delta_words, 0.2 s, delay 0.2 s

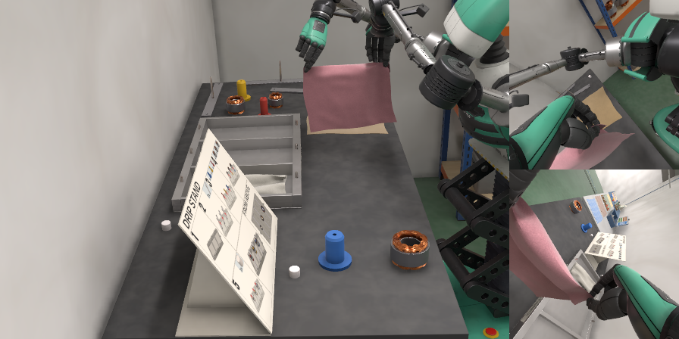R 111 571 1716, -43 90 2, -6 -1 -100, 0, tips 15 40 124, 16 55 125, 7 44 65, -10 42 58, -22 41 53. L 337 571 1702, 0 100 0, -13 0 -99, 0, tips 15 -46 122, 19 -58 125, 3 -58 125, -13 -52 121, -27 -54 109. Base. Camera 845, -3 46 89, 100 7 0

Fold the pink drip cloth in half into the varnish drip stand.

Rt500505498i501495498m500500500r500500499l500500500 Lt505475486i500519492m501509496r500500500l499499500 B506499500
